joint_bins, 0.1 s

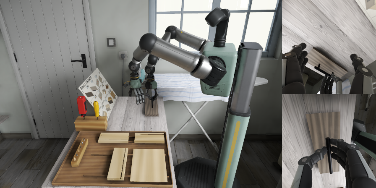R joints 114 9 -129 103 -53 21 -19, 481 -53 66, -7 -2 -100, -94 -32 7, 6, tips 0 -13 144, 23 11 146, 0 11 146, -23 11 146. L joints 118 14 -128 93 -59 25 -49, 561 96 124, 0 2 -100, 81 -59 -1, 120, tips 0 70 145, 23 -68 147, 0 -68 147, -23 -68 147. Torso joints 692. Base. Camera 76 1222 725, 33 -84 -42, -93 -36 -2

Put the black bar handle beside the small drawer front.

127 127 128 126 128 130 128 0 128 128 128 128 128 128 128 128 128 128 128 128 128 128 128 128 128 128 128 243 128 128 128 128 128 128 128 128 128 128 128 128 128 128 128 128
